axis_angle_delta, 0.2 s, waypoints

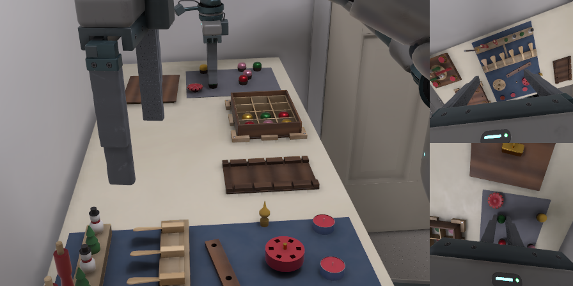R 616 -436 30, 0 0 -100, 17 -99 0, 25. L 583 431 303, 0 0 -100, 0 -100 0, 128. Base. Camera 438 910 563, 11 -87 -48, -99 -12 -3

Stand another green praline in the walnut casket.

right position: -0.2 0.5 2.5; gripper: 2.4
left position: 0.0 0.0 0.0; rotation: -0.26 -0.96 0.03 0.1
base: 0.0 0.0 0.0
